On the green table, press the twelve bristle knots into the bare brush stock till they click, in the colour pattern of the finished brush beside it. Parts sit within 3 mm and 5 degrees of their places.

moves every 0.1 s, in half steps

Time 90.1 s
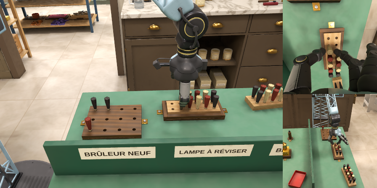C536 R530621414501600509509491599025t500474676i530617663m500523678r470616664e447473390

Ri500508493r500508493
Ri500506495r500506495
R499486502r500504497
R500464504e490476510
R501454514r500501499
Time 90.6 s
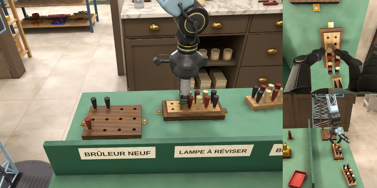C536 R531617414501600509509491599027t500474676i530624657m500524678r470625657e446470391

R502466533
R502488540
R502504529
R500514509
R499518497
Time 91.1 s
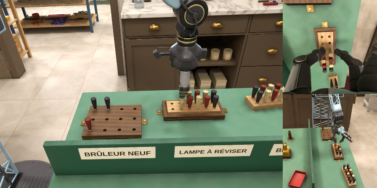C536 R531615420501600509509491599026t500475675i530624657m500524678r470625657e446469395

R498524495
R499534493
R499538493t500496502
R499534497502498501500t500493503
R499532502t500490505
